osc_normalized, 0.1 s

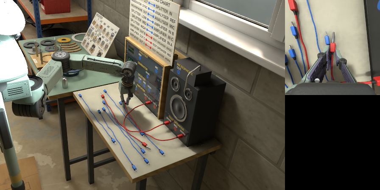R 757 106 34, 5 21 -98, 97 -23 1, 14. Base. Camera 69 -1115 954, 47 71 -52, 86 -51 7

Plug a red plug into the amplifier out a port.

[0.005, -0.005, 0.026, 0.006, 0.003, -0.092, 1.00, 0.000, 0.000, 0.000]
